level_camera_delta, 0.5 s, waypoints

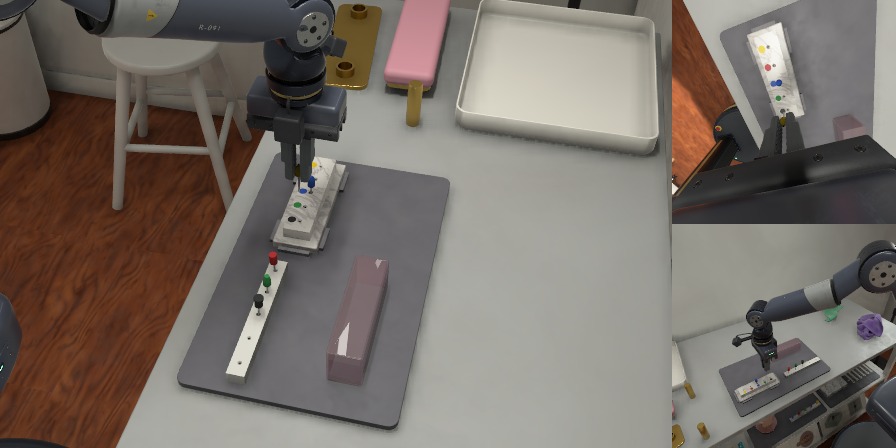R -46 718 812, -1 100 0, 97 1 -23, 9. Camera 833, 0 71 71, 100 0 0

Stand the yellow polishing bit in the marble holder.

R525516594501500500499
